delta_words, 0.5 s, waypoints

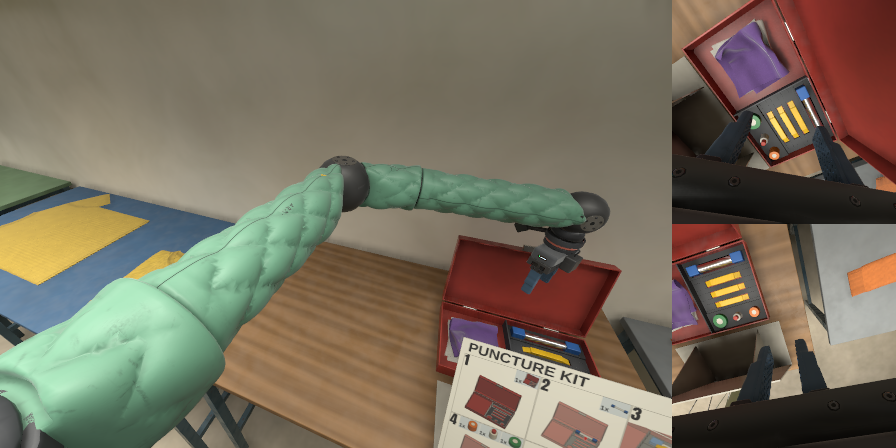R 722 399 249, 0 100 0, 92 0 -39, 26. L 507 499 465, 0 100 0, 89 0 47, 68. Base. Camera 756, 0 56 83, 100 0 0

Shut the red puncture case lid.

R down 1 tipaway 0 L right 40 up 60 away 10 cw 21 open 8 B500500500
